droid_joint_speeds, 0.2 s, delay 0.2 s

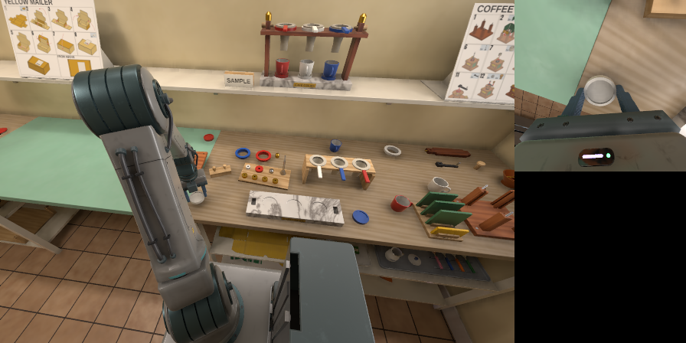R joints 60 25 -6 123 4 32 -8, 238 -374 898, 0 0 -100, -87 -49 0, 57. Torso joints 520. Base. Head -83 46. Camera -66 69 1533, 8 -69 -72, -99 -12 0

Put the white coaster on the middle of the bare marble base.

[0.34, -0.25, -0.18, 0.22, 0.04, 0.03, -0.28, 0.57, 0.000, 0.000, 0.000, 0.00, 0.00, 0.00]
